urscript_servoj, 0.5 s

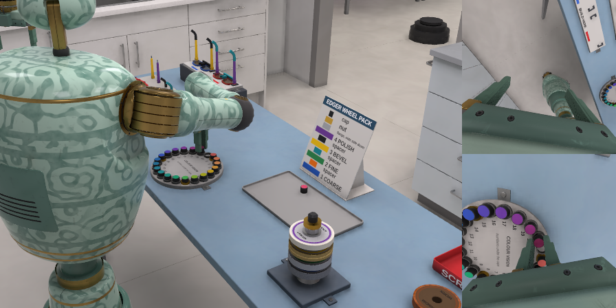R joints 73 17 -80 71 102 -104 7, 533 -92 40, 0 0 -100, 98 -20 0, 19. L joints 156 74 -134 95 153 -131 78, 394 483 336, 0 0 -100, 23 -97 0, 110. Torso joints 385. Base. Camera -941 -879 911, 80 37 -47, 42 -91 0
servoj([1.2778, 0.2948, -1.3955, 1.2364, 1.7862, -1.8230, 0.1226]) # right
rq_move(210) # right
servoj([2.7188, 1.2925, -2.3435, 1.6574, 2.6752, -2.2850, 1.3550]) # left
rq_move(0) # left
set_torso([0.385])
set_base([0.000, 0.000, 0.0000])

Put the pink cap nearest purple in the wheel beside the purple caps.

servoj([1.2644, 0.2943, -1.3943, 1.2288, 1.7681, -1.8048, 0.1078]) # right
rq_move(180) # right
servoj([2.7192, 1.2918, -2.3436, 1.6580, 2.6757, -2.2849, 1.3560]) # left
set_base([0.000, 0.000, 0.0001])
